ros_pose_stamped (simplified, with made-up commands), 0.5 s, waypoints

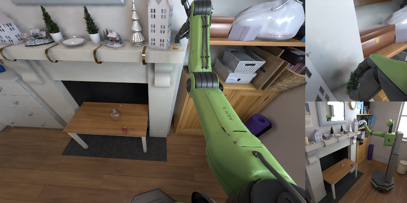R 784 -348 798, 62 33 -71, 47 -88 0, 22, tips 14 26 124, 24 63 126, 7 64 126, -10 43 56. Base. Head -14 45. Camera 129 -21 974, 69 -17 -70, -25 -97 0
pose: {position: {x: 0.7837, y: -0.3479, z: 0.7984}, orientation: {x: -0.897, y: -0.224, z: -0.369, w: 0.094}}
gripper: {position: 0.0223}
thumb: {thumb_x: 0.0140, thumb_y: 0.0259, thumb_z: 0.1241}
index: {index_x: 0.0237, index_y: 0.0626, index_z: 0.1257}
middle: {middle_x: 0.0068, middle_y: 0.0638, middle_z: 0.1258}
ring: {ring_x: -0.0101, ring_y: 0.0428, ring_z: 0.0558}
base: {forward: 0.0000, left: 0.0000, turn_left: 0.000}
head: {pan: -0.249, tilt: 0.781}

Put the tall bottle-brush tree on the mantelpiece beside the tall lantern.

pose: {position: {x: 0.7832, y: -0.3482, z: 0.7849}, orientation: {x: -0.896, y: -0.221, z: -0.373, w: 0.090}}
gripper: {position: 0.0073}
thumb: {thumb_x: 0.0154, thumb_y: 0.0341, thumb_z: 0.1226}
index: {index_x: 0.0229, index_y: 0.0578, index_z: 0.1246}
middle: {middle_x: 0.0068, middle_y: 0.0607, middle_z: 0.1249}
ring: {ring_x: -0.0099, ring_y: 0.0430, ring_z: 0.0564}
base: {forward: 0.0002, left: 0.0000, turn_left: 0.000}
head: {pan: -0.248, tilt: 0.779}
